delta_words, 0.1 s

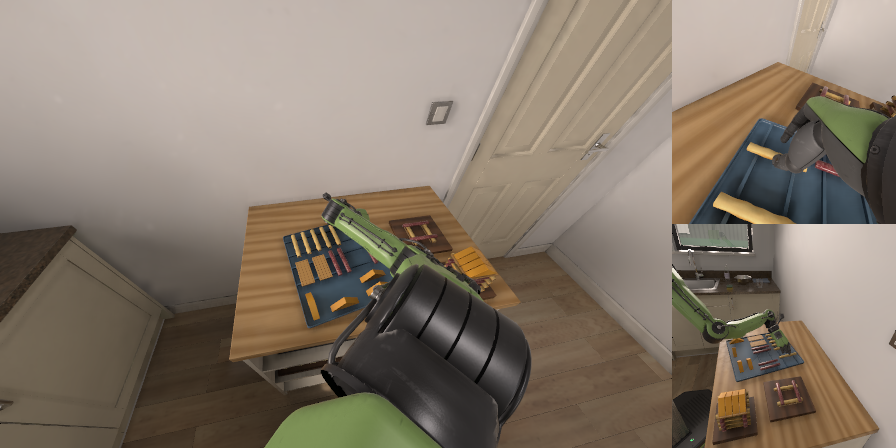R 71 647 619, -10 93 34, 94 -3 35, 12, tips 15 28 125, 15 66 125, 6 43 74, -10 40 66. Base. Head -52 46. Camera 699, 0 72 69, 100 0 0

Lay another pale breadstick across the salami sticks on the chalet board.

R right 2 down 15 tipleft 1 close 1t500500500i500500500m500500500r500500500 B500500500
